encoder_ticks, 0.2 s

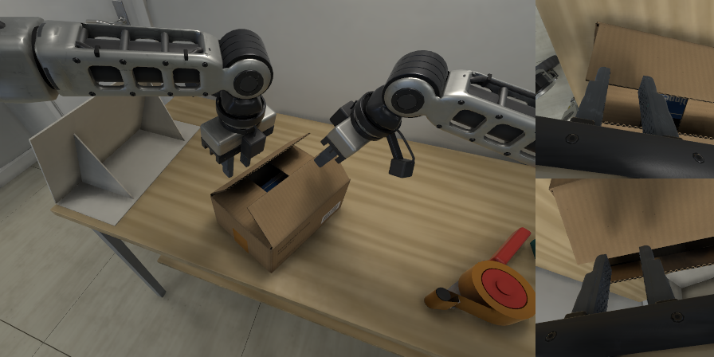R joints 67 45 -71 110 67 -72 19, 485 -116 212, 34 30 -89, -68 74 -1, 30. L joints 93 19 -99 95 82 -87 -61, 459 58 212, 16 14 -98, 67 -74 0, 30. Torso joints 470. Base. Head 0 49. Camera 118 0 560, 66 0 -75, 0 -100 0
2814,2561,1243,3298,2807,1224,2266,30,3110,2264,919,3134,2976,1053,1359,30,470,0,0,2048,2048,2601

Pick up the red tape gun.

2805,2633,1234,3310,2857,1219,2100,30,3110,2264,919,3133,2975,1053,1360,30,470,0,0,2048,2048,2601
